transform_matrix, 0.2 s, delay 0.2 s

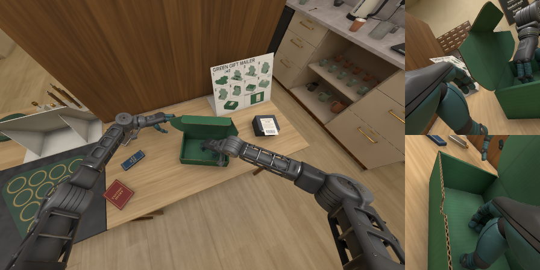R 523 -37 797, 0 0 -100, 63 78 0, 50, tips 15 15 124, 24 80 125, 7 80 125, -10 40 66. L 641 173 882, 9 -56 -83, -39 74 -54, 70, tips 15 -4 124, 24 -89 125, 6 -89 125, -10 -40 66. Base. Head 0 60. Camera 228 0 1505, 50 0 -87, 0 -100 0
right matrix: -0.776 0.630 0.000 0.523 0.630 0.776 0.002 -0.037 0.001 0.001 -1.000 0.797; gripper: 0.050; thumb: 0.015 0.015 0.124; index: 0.024 0.080 0.125; middle: 0.007 0.080 0.125; ring: -0.010 0.040 0.066
left matrix: -0.918 -0.387 0.087 0.641 -0.366 0.744 -0.558 0.173 0.151 -0.545 -0.825 0.882; gripper: 0.070; thumb: 0.015 -0.004 0.124; index: 0.024 -0.089 0.125; middle: 0.006 -0.089 0.125; ring: -0.010 -0.040 0.066
base: 0.000 0.000 0.000
head: 0.000 1.047

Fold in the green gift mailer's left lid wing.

right matrix: -0.773 0.634 -0.012 0.518 0.634 0.773 -0.005 -0.040 0.006 -0.011 -1.000 0.783; gripper: 0.052; thumb: 0.017 0.014 0.125; index: 0.024 0.079 0.125; middle: 0.006 0.084 0.126
left matrix: -0.919 -0.384 0.092 0.593 -0.367 0.744 -0.559 0.176 0.146 -0.547 -0.824 0.882; index: 0.024 -0.090 0.125
head: -0.002 1.047
